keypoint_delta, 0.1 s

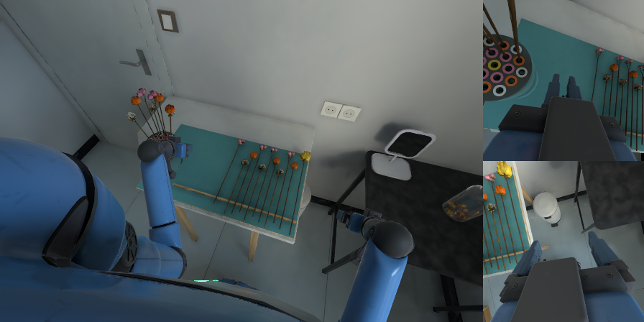R 364 654 243, 20 85 49, 93 0 -38, 94. L -219 658 544, 23 71 67, 97 -9 -23, 18. Base. Head 22 54. Camera 834, 0 81 59, 100 0 0

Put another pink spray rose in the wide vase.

R500500500 L546502516493527469493525470 B500500500
